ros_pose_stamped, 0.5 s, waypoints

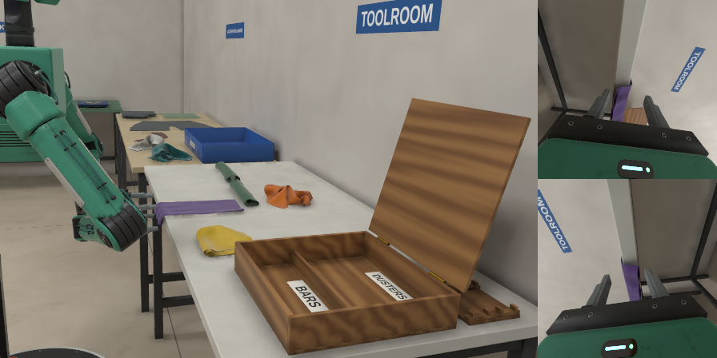R 402 18 843, 98 19 2, 3 -2 -100, 62. L 400 136 848, 99 -15 3, -3 0 100, 62. Base. Camera 299 -1587 1378, 28 93 -24, 96 -28 4
right_pose: {position: {x: 0.4020, y: 0.0179, z: 0.8435}, orientation: {x: -0.544, y: 0.439, z: -0.462, w: 0.545}}
right_gripper: {position: 0.0623}
left_pose: {position: {x: 0.3997, y: 0.1356, z: 0.8484}, orientation: {x: 0.530, y: 0.454, z: 0.468, w: 0.542}}
left_gripper: {position: 0.0618}
base: {forward: 0.0000, left: 0.0000, turn_left: 0.000}

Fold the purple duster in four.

right_pose: {position: {x: 0.4074, y: 0.0179, z: 0.8438}, orientation: {x: -0.546, y: 0.442, z: -0.459, w: 0.544}}
right_gripper: {position: 0.0653}
left_pose: {position: {x: 0.4042, y: 0.1366, z: 0.8478}, orientation: {x: 0.532, y: 0.456, z: 0.466, w: 0.540}}
left_gripper: {position: 0.0648}
base: {forward: -0.0002, left: 0.0000, turn_left: 0.000}
